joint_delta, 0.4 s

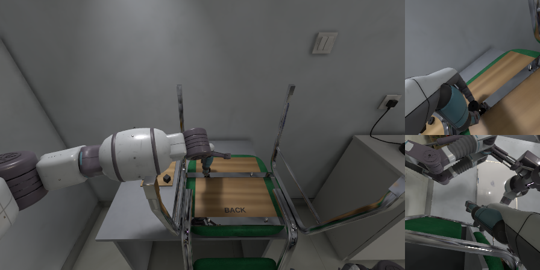R joints 10 22 23 97 111 -100 -154, 441 -319 696, 62 69 -37, -61 72 33, 0, tips 83 118 98, 33 101 130, 7 105 137. L joints 99 32 -85 107 39 -75 71, 741 -17 856, -1 0 -100, -99 14 1, 12, tips 22 -36 152, 23 -81 154, 9 -56 79. Torso joints 431. Base. Head 0 35. Camera 226 0 1401, 81 0 -58, 0 -100 0

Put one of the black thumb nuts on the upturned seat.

Rt501500500i500500500m500500500 L498500500499496502501488t502484496i502515496m500501501 B500500500
